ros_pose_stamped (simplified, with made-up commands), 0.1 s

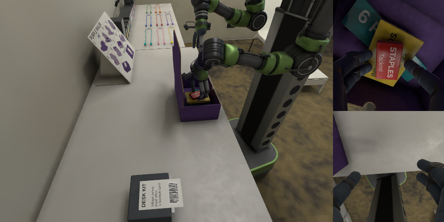R 322 -178 142, 4 -1 -100, -27 -96 0, 88, tips 0 -53 145, 12 52 147, -12 52 147. L 437 60 56, 0 0 -100, 9 -100 0, 49, tips 0 33 145, 12 -33 146, -12 -33 147. Base. Camera 778 649 571, -22 -70 -68, -94 34 -3
right_pose: {position: {x: 0.3221, y: -0.1783, z: 0.1424}, orientation: {x: 0.991, y: -0.135, z: 0.022, w: 0.001}}
right_gripper: {position: 0.0877}
right_thumb: {thumb_x: 0.0000, thumb_y: -0.0529, thumb_z: 0.1454}
right_index: {index_x: 0.0115, index_y: 0.0518, index_z: 0.1468}
right_middle: {middle_x: -0.0115, middle_y: 0.0520, middle_z: 0.1471}
left_pose: {position: {x: 0.4375, y: 0.0603, z: 0.0564}, orientation: {x: -0.999, y: -0.044, z: 0.002, w: 0.002}}
left_gripper: {position: 0.0490}
left_thumb: {thumb_x: 0.0000, thumb_y: 0.0333, thumb_z: 0.1452}
left_index: {index_x: 0.0115, index_y: -0.0327, index_z: 0.1463}
left_middle: {middle_x: -0.0115, middle_y: -0.0330, middle_z: 0.1468}
base: {forward: 0.0000, left: 0.0000, turn_left: 0.000}

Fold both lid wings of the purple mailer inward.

right_pose: {position: {x: 0.3219, y: -0.1782, z: 0.1424}, orientation: {x: 0.991, y: -0.136, z: 0.023, w: 0.002}}
right_gripper: {position: 0.0885}
right_thumb: {thumb_x: 0.0000, thumb_y: -0.0539, thumb_z: 0.1454}
right_index: {index_x: 0.0115, index_y: 0.0526, index_z: 0.1467}
right_middle: {middle_x: -0.0115, middle_y: 0.0526, middle_z: 0.1470}
left_pose: {position: {x: 0.4373, y: 0.0609, z: 0.0575}, orientation: {x: -0.999, y: -0.044, z: 0.002, w: 0.002}}
left_gripper: {position: 0.0517}
left_thumb: {thumb_x: 0.0000, thumb_y: 0.0344, thumb_z: 0.1452}
left_index: {index_x: 0.0115, index_y: -0.0339, index_z: 0.1463}
left_middle: {middle_x: -0.0115, middle_y: -0.0343, middle_z: 0.1468}
